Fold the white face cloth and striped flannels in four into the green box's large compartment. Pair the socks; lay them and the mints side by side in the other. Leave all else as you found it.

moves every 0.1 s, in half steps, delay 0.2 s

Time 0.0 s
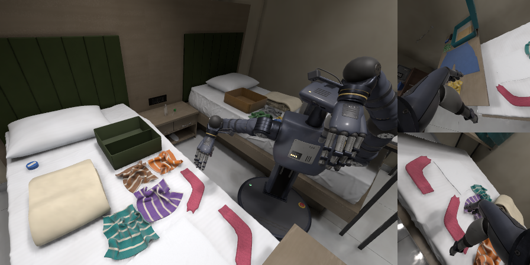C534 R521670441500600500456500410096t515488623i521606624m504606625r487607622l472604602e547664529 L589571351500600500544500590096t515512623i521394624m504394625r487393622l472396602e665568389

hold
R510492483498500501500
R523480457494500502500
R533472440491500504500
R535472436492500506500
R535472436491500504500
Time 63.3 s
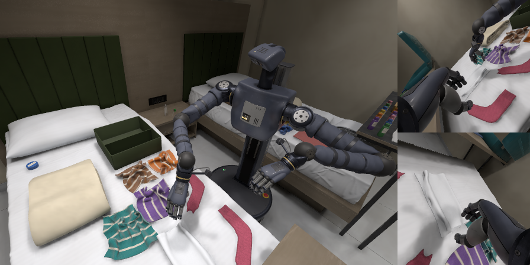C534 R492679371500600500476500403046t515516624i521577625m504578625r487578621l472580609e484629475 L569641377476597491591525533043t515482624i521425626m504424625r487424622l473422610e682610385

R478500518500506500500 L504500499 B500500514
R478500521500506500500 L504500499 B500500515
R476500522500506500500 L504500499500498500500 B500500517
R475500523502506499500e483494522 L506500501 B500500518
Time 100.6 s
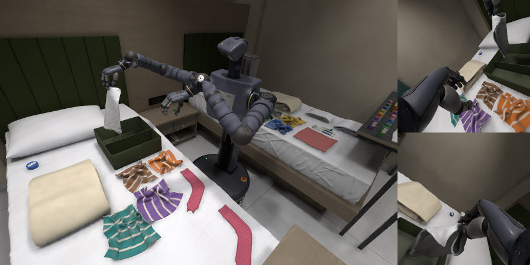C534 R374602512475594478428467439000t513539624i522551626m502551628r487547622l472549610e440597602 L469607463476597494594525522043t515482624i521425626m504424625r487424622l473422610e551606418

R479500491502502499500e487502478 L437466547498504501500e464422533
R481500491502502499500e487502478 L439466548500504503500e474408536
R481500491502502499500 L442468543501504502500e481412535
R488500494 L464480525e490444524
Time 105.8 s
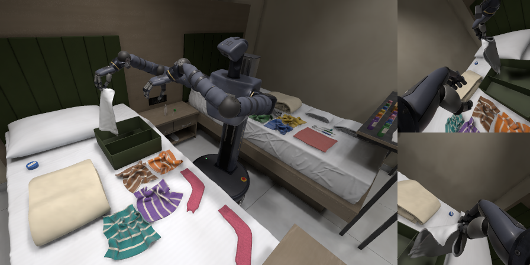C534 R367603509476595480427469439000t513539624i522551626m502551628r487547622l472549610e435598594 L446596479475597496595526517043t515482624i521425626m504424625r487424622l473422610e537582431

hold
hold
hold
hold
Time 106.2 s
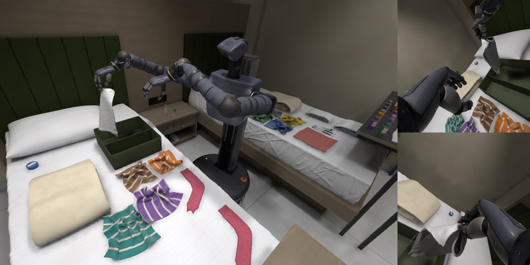C534 R367603509476595480427469439000t513539624i522551626m502551628r487547622l472549610e435598594 L446596479475597496595526517043t515482624i521425626m504424625r487424622l473422610e537582431

hold
hold
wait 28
R494514495502500499500
R488530489503500498500
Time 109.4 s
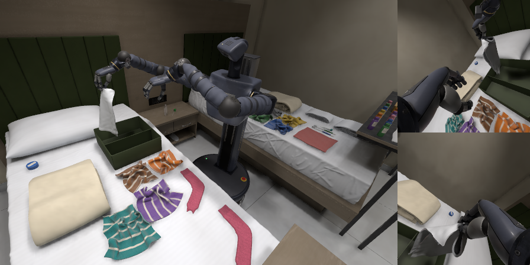C534 R367603509476595480427469439000t513539624i522551626m502551628r487547622l472549610e435598594 L446596479475597496595526517043t515482624i521425626m504424625r487424622l473422610e537582431

R484538487502500496500
R484538487
R484536487503500498500
R485536486
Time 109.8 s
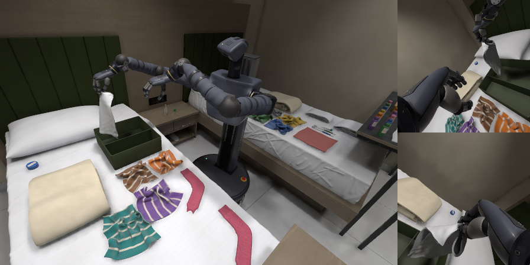C534 R364609507478596481427471438000t513539624i522551626m502551628r487547622l472549610e434599593 L446596479475597496595526517043t515482624i521425626m504424625r487424622l473422610e537582431

R485536486503500498500
R486536488
R485532489
R486528488
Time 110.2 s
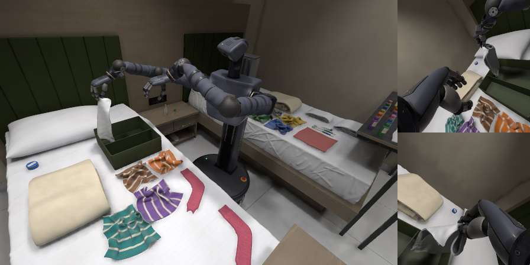C534 R360617504480597483426474438000t513539624i522551626m502551628r487547622l472549610e433600590 L446596479475597496595526517043t515482624i521425626m504424625r487424622l473422610e537582431

R486524488
R486524488
R485524489
R486524490
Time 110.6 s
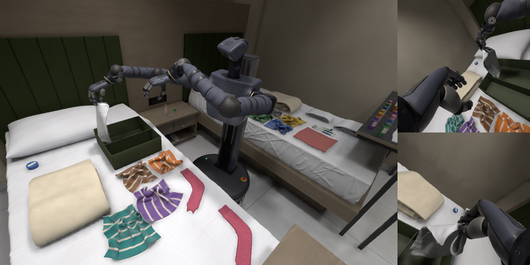C534 R357624501480597483426474438000t513540624i522551626m502551628r487547622l472549610e432601587 L447596479475597496595526517043t515482624i521425626m504424625r487424622l473422610e537582431

R486524490
R488524489
R494520495
R501516502
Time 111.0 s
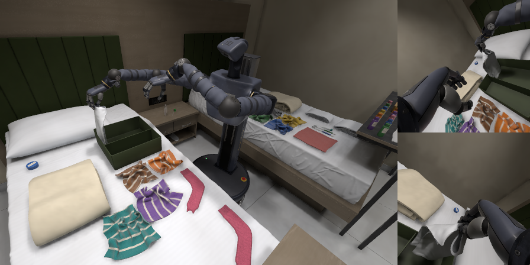C534 R354629499480597483426474438000t513540624i522551626m502551628r487547622l472549610e431603584 L446596479475597496595526517043t515482624i521425626m504424625r487424622l473422610e537582431

R506514505
R506514505
R505514504
R505514504
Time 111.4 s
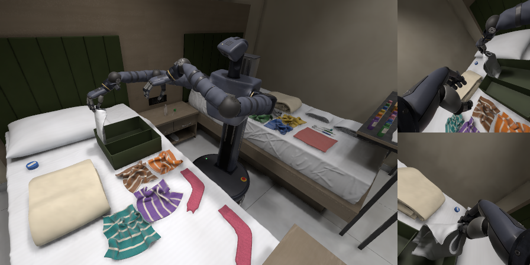C534 R354633499480597483426474438000t513540624i522551626m502551628r487547622l472549610e431604584 L447596479475597496595526517043t515482624i521425626m504424625r487424622l473422610e537582431

R511516509500500497500
R519516516502500496500
R522516521
R521518519503500498500
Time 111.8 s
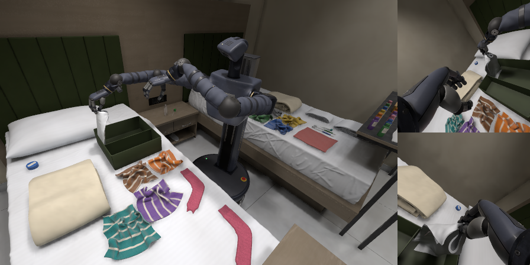C534 R356637501481597484426475438000t513539624i522551626m502551628r487547622l472549610e431604586 L446596479475597496595525517043t515482624i521425626m504424625r487424622l473422610e537582431

R521518519
R521518519502500496500
R521518519502500496500
R521518519502500496500
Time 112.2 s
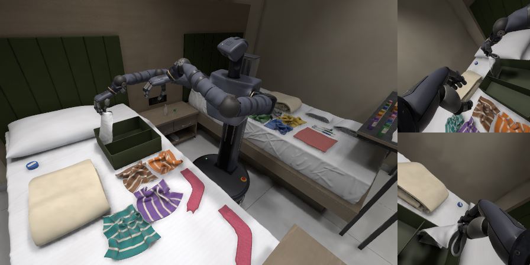C534 R360640505482597485426477437000t513539624i522551626m502551628r487547622l472549610e434603592 L446596479475597496595525517043t515482624i521425626m504424625r487424622l473422610e537582431

R523522518502500496500
R524526520504500495500
R525526522
R525528522503500498500
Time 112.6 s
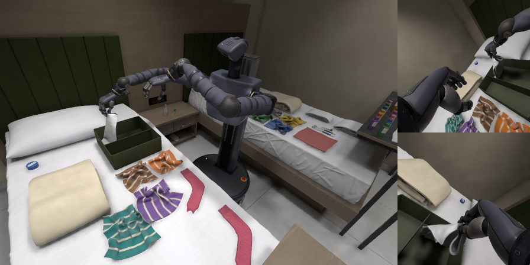C534 R365645509485598487425480437000t513540624i522551626m502550628r487547622l472549610e436601596 L447596479475597496595526517043t515482624i521425626m504424625r487424622l473422610e537582431

R525528522504500495500
R524526520504500495500
R524528520504500495500
R525528522
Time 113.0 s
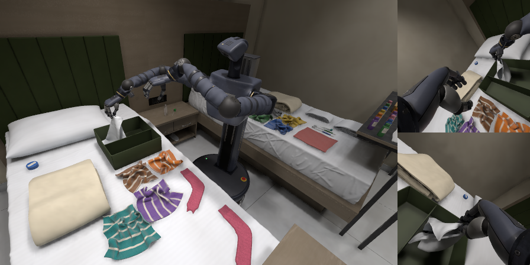C534 R371651514488599489425484436000t513540624i522551626m502550628r487547622l472549610e439600601 L447596479475597496595526517043t515482624i521425626m504424625r487424622l473422610e537582431

R525528522502500496500
R525528522505500497500
R524528520505500497500
R523528523502500496500
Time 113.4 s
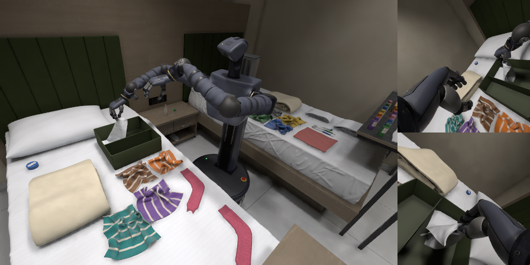C534 R375657518490599491424487436000t513540624i522551626m502550628r487547622l472549610e442598604 L447596479475597496595526517043t515482624i521425626m504424625r487424622l473422610e537582431

R525526522502500496500
R524524520504500495500
R515516511
hold
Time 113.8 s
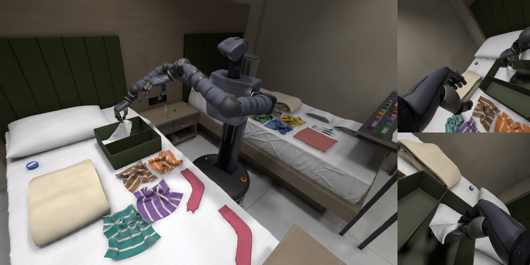C534 R381663523493600493424490436000t513540624i522551626m502550628r487547622l472549610e444596607 L446596479475597496595525517043t515482624i521425626m504424625r487424622l473422610e537582431

hold
hold
hold
hold
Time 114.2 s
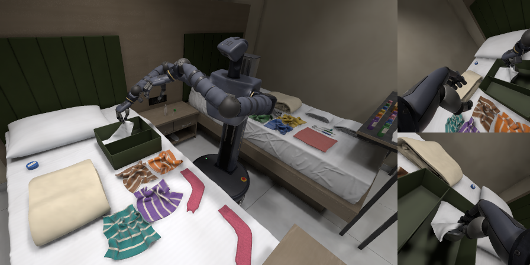C534 R383665525494600495424492436000t513540624i522551626m502550628r487547622l472549610e445595608 L446596479475597496595526517043t515482624i521425626m504424625r487424622l473422610e537582431

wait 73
R491508491
R484516484
R480522482
R480522482501502502500
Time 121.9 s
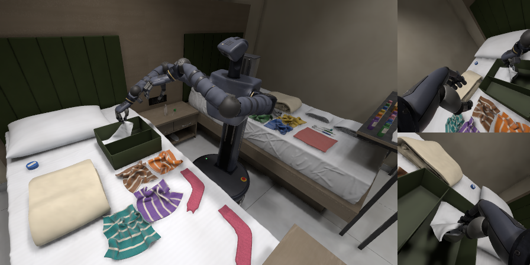C534 R382666524494600494424492436000t513540624i522551626m502550627r487547622l472549610e444596607 L447596480475597496595526517043t515482624i521425626m504424625r487424622l473422610e537582431

R482520481
R483520483
R481520484498500501500
R482520485
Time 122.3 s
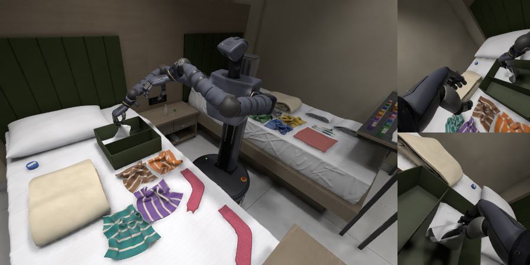C534 R377671519494600495424492436000t513540624i522551626m502550627r487547622l472549610e440600602 L447596479475597496595526517043t515482624i521425626m504424625r487424622l473422610e537582431

R484520484498500504500
R484520484
R484520484498500501500
R482520485498500501500
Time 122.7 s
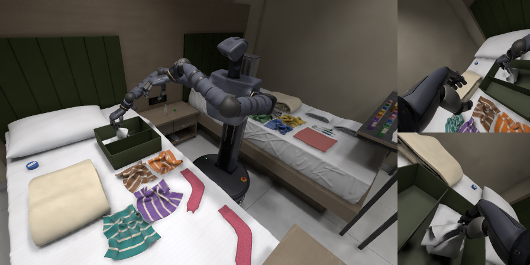C534 R373676516492599494424490436000t513540624i522551626m502550627r487547622l472549610e438603598 L447596479475597496595526517043t515482624i521425626m504424625r487424622l473422610e537582431

R485520486498500504500
R485520486
R484520484497500502500
R482520485
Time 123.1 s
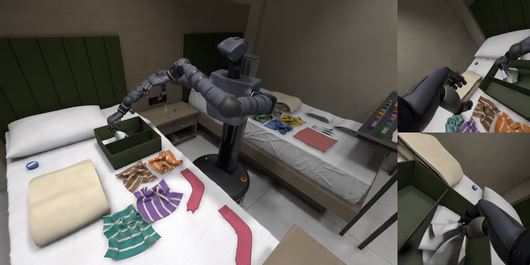C534 R370680513491599492424488436000t513540624i522551626m502550628r487547622l472549610e435606594 L446596479475597496595526517043t515482624i521425626m504424625r487424622l473422610e537582431

R486520488498500504500e492510481
R490518490e494506485
R490516490498500504500e495508486
R491520491e495510486
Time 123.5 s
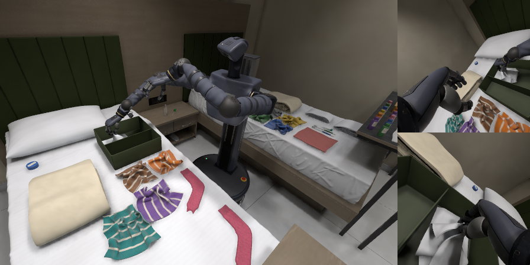C534 R366685510489599490424485436000t513540624i522551626m502550628r487547622l472549610e434609590 L446596479475597496595526517043t515482624i521425626m504424625r487424622l473422610e537582431

R493520490497500502500
R490518493
R491518491498500504500
R490518490498500504500
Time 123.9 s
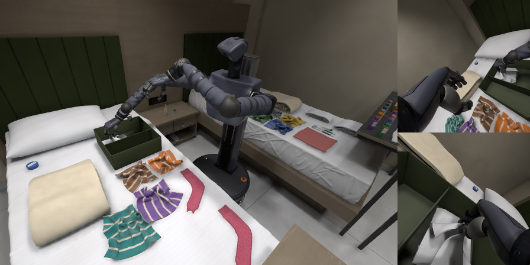C534 R364688508487599489425483436000t513540624i522551626m502550628r487547622l472549610e432611587 L446597479475597496595526517043t515482624i521425626m504424625r487424622l473422610e537583431

R490518490498500504500
R491518491
R495510496498502501500
R499502498
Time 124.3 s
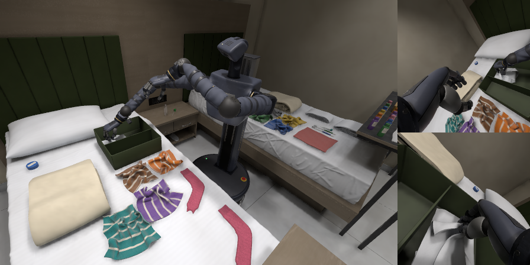C534 R362693506485598487425480436000t513540624i522551626m502550628r487547622l472549610e432614584 L446596479475597496595526517043t515482624i521425626m504424625r487424622l473422610e537582431

hold
hold
hold
hold
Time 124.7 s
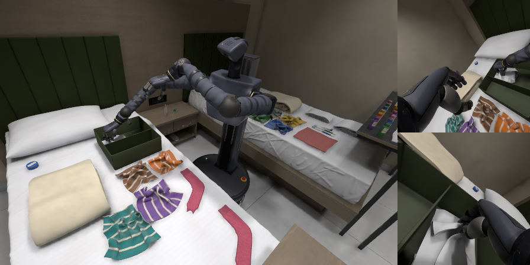C534 R361694505484598487425480437000t513540624i522551626m502550628r487547622l472549610e432616583 L447596479475597496595526517043t515482624i521425626m504424625r487424622l473422610e537582431

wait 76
R501500502
Rt506532484i497483492m503491493r500504501l499504500
R502498503t503510495i499499498m502504497r500508500l499510500
R504498502t501492500i499513501m501510498r500520502l500515500
R503498500t501487501i499514500m501512498r500514500l501514500
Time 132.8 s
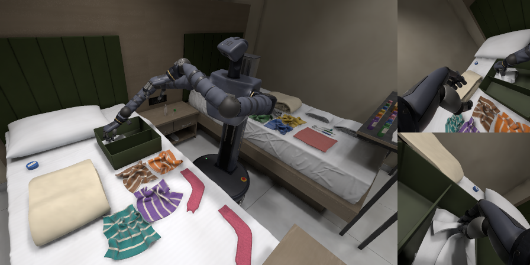C534 R362694505484598487425480437000t514540624i524551626m503552627r487549622l472551610e432615583 L447596479475597496595526517043t515482624i521425626m504424625r487424622l473422610e537582431

R501494502t501485501i498513498m501512499r500510499
R501492502t500492501i499506499m501507500l501505500
R501492502t500498500i499501500m500502501
R501494502t500501500m500499500
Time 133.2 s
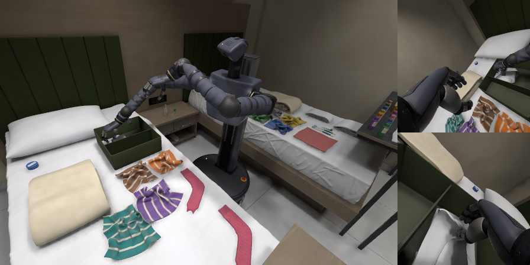C534 R362693506484598487425480437023t515528624i521566625m504566625r487565622l472566610e432615584 L446596479475597496595526517043t515482624i521425626m504424625r487424622l473422610e537582431

R501492502i500498500
R503486500m500499500
R503478500502498499500
R504474499
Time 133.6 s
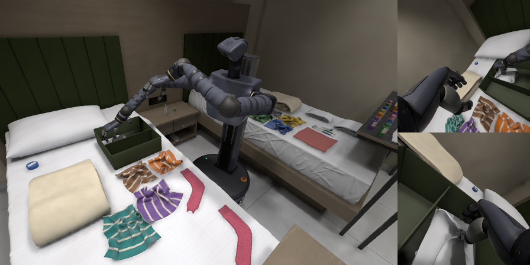C534 R362692506484598487425480437023t515528624i521566626m504566625r487566621l473568610e432614584 L446596479475597496595526517043t515482624i521425626m504424625r487424622l473422610e537582431

R504474499502500496500
R506476501
R506474501503500498500
R512460504505500497500
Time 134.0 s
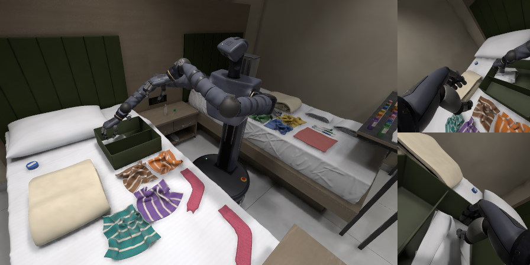C534 R363687506486598488425481437022t515528624i521565625m504565625r487566621l473568610e432612586 L447596479475597496595526517043t515482624i521425626m504424625r487424622l473422610e537582431

R520444503504500495500
R523436505504500495500
R525438504505500494500
R525438504505500494500
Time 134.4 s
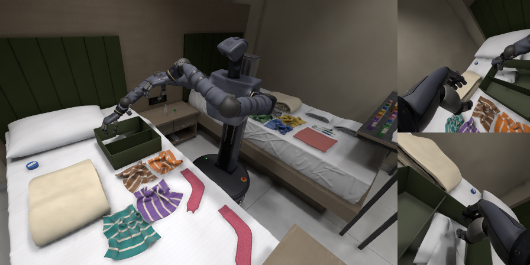C534 R366677507489599491424486436022t515528624i521565625m504565625r487566621l473568610e433608589 L446596479475597496595525517043t515482624i521425626m504424625r487424622l473422610e537582431

R522444504505500494500
R514466502
R504488502
hold
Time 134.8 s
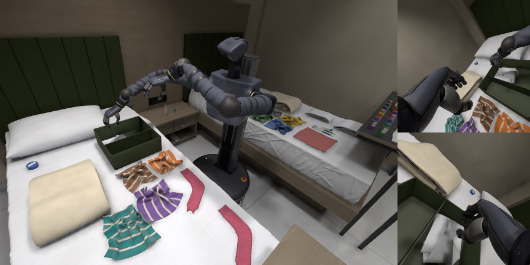C534 R371664508493600494424491436022t515528624i521565625m504565625r487566621l473568610e435604594 L447596479475597496595526517043t515482624i521425626m504424625r487424622l473422610e537582431

hold
R502524489500500497500t500494500i500506500m500506500r500506500l500506500
R502548479
R500560476503500498500
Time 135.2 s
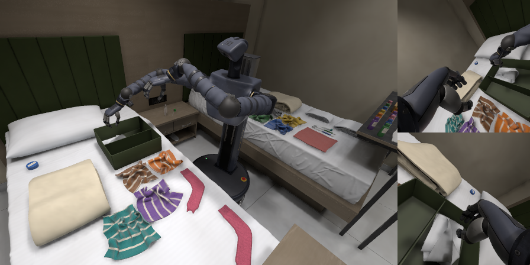C534 R372664508493600495424491436023t515528624i521565625m504565625r487566621l473568610e435604594 L446596479475597496595526517043t515482624i521425626m504424625r487424622l473422610e537582431

R500558476503500498500
R501556477
R501556477502500499500e487518465
R501556477502500496500
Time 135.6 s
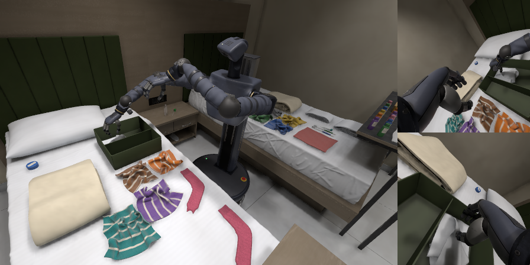C534 R372675504496600496424494436034t515522624i521571625m504571626r487572621l473573610e433608588 L446596479475597496595525517043t515482624i521425626m504424625r487424622l473422610e537582431

R501552477
R502546486502500499500
R501534494
R499528498
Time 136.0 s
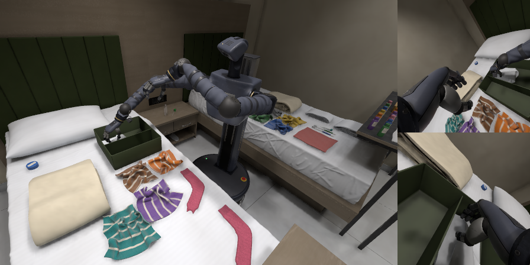C534 R372689498498600498424497436034t515522624i521571625m504571626r487572621l473574610e430613581 L446597479475597496595526517043t515482624i521425626m504424625r487424622l473422610e537582431

R500528497
R500528497
R500526497
R500520500
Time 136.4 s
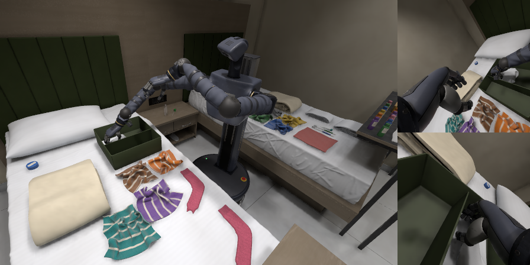C534 R372695498498600498424497436034t515522624i521571625m504571626r487572621l473574610e430616578 L447596479475597496595526517043t515482624i521425626m504424625r487424622l473422610e537582431

R500512500
R500508500
R500508500
hold
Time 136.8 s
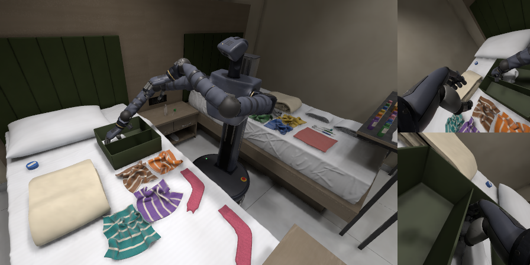C534 R372699497498600498423497436034t515522624i521571625m504571626r487572621l473574610e430618576 L447596479475597496595526517043t515482624i521425626m504424625r487424622l473422610e537582431

hold
hold
R500502500
R500506500
hold
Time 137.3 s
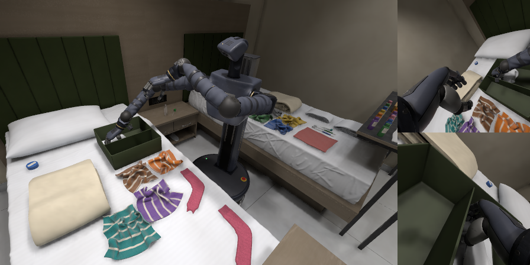C534 R372700497498600498423497436034t515522624i521571625m504571626r487572621l473574610e430618576 L447596479475597496595526517043t515482624i521425626m504424625r487424622l473422610e537582431

hold
hold
R500502500
R500504500
hold
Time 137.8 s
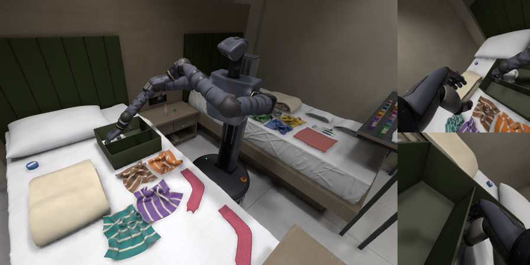C534 R372701497498600498423497436034t515522624i521571625m504571626r487572621l473574610e430619575 L447596479475597496595526517043t515482624i521425626m504424625r487424622l473422610e537582431

hold
hold
R502502499
R500506500
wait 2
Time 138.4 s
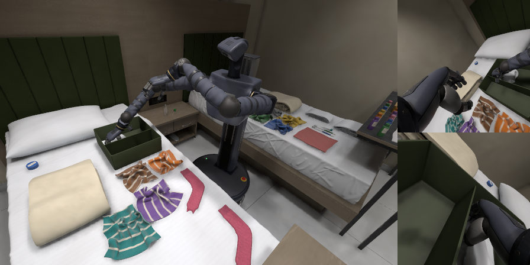C534 R372702497498600498424497436034t515522624i521571625m504571626r487572621l473574610e430619575 L447596479475597496595526517043t515482624i521425626m504424625r487424622l473422610e537582431

hold
R501504502
R501506502
hold
hold
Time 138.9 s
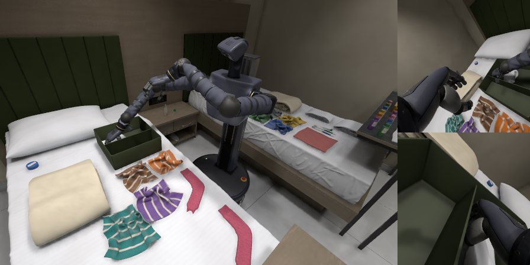C534 R372703497498600498424497436034t515522624i521571625m504571625r487572621l473574610e430620575 L447596479475597496595526517043t515482624i521425626m504424625r487424622l473422610e537582431

R502502499t500505500i500496500m500495500r500496500l500497500
Ri500495500l500496500
Rt500505500i500495500m500495500r500496500
Rt500505500i500495500m500494500r500496500l500495500
Ri500495500m500494500r500496500l500495500
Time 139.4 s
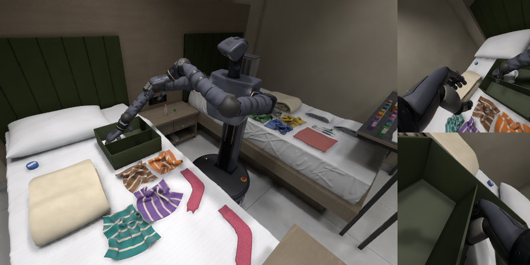C534 R372703497497600498424497436028t515525624i521568625m504568626r487569621l473571610e430620575 L447596479475597496595526517043t515482624i521425626m504424625r487424622l473422610e537582431

Rt500505500i500495500m500494500r500496500l500494500
Rt500505500i500495500m500494500r500496500l500494500
Rt500505500i500495500m500494500r500496500l500494500
Rt500505500i500494500m500493499r500496500l500494500
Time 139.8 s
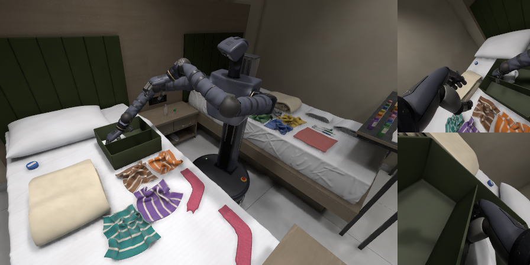C534 R372703497497600498424497436018t515530625i521562626m504563626r487565621l473565610e430620575 L447596479475597496595526517043t515482624i521425626m504424625r487424622l473422610e537582431

Rt500506500i500494500m500493499r500495500l500494500
Rt500506500i500494500m500493499r500495500l500494499
Rt500507499i500493499m500494499r500495500l500494499
Rt500509499i500492499m500493499r500495500l500494500
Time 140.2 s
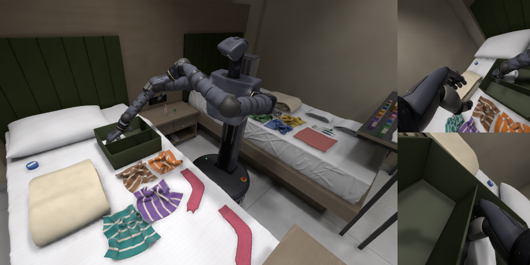C534 R372703497497600498424497436009t515533625i521557626m504557626r487561621l472559610e430620575 L447596479475597496595526517043t515482624i521425626m504424625r487424622l473422610e537582431

Rt501505499i500492498m500493499r500495500l500495500
Rt501508498i500496499m500497499r500493500
Rt502524492i499488496m501493496r500493500
Rt505540482i497481491m501489493
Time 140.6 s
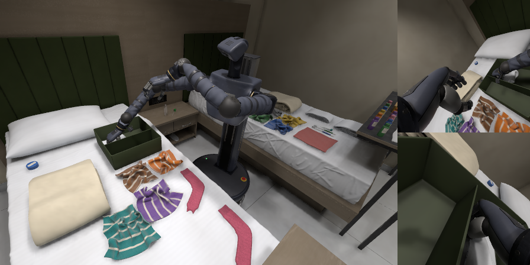C534 R372703497497600498424497436004t514534626i522553626m504553627r487554622l472550609e430620575 L447596479475597496595526517043t515482624i521425626m504424625r487424622l473422610e537582431

Rt507548474i497475487m501485492
Ri496476488
hold
Rt506546474
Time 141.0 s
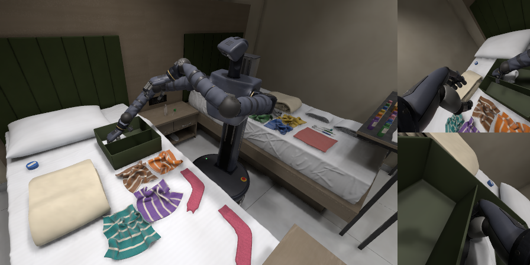C534 R372703497498600498424497436000t515536626i522551626m504552626r487548622l472549609e430620575 L447596479475597496595526517043t515482624i521425626m504424625r487424622l473422610e537582431

hold
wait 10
R498492501
R498484504498500501500
R498478504
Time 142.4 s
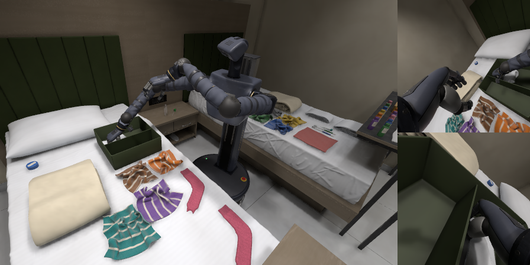C534 R372703497498600498423497436000t515537626i522550626m508552626r487548622l472549609e430620575 L447596479475597496595526517043t515482624i521425626m504424625r487424622l473422610e537582431

R498476504
R498476504
R498478504498500501500
R498478504
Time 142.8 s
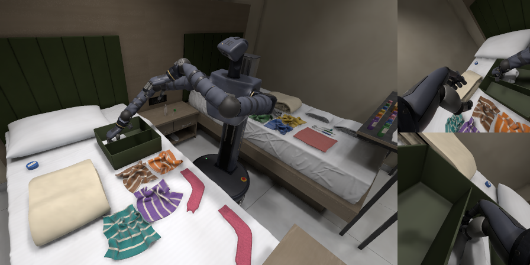C534 R372699498497600497423496436000t515537626i522551626m508553627r487547622l472549609e430618577 L447596479475597496595526517043t515482624i521425626m504424625r487424622l473422610e537582431

R496474505
R499458508498500504500
R499442513496500505500
R499436513496500505500
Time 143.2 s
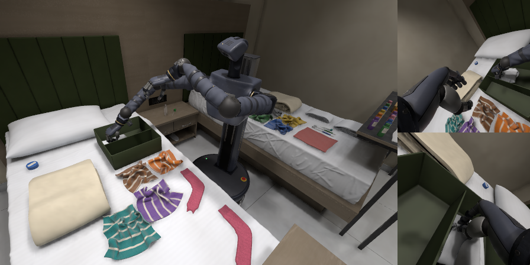C534 R371693500496600497423495436000t515537626i522551626m508553627r487547622l472549609e430616579 L446596479475597496595525517043t515482624i521425626m504424625r487424622l473422610e537582431

R499436513496498505500
R499436513496498505500
R498436514495500503500
R499436513495500503500
